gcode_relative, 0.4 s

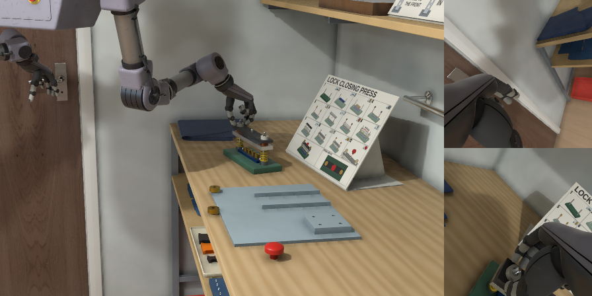R 541 -318 118, 1 -3 -100, 81 -59 3, 29, tips 15 25 124, 22 70 125, 5 69 125, -11 40 66, -27 37 59. L 320 340 175, 0 0 -100, -100 0 0, 96, tips 15 12 123, 26 -105 124, 5 -106 125, -16 -106 122, -40 -102 103. Base. Camera -1264 -1224 589, 85 46 -27, 48 -88 1

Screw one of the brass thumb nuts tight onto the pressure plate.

T1 G91 G1 X-60.9 Y-20.4 Z29.5 A0.0 B0.0 C0.0 S38.0
T1 M100 (thumb) 0.0 -2.4 0.0
T1 M100 (index) 0.2 2.0 0.0
T1 M100 (middle) 0.0 3.8 0.0
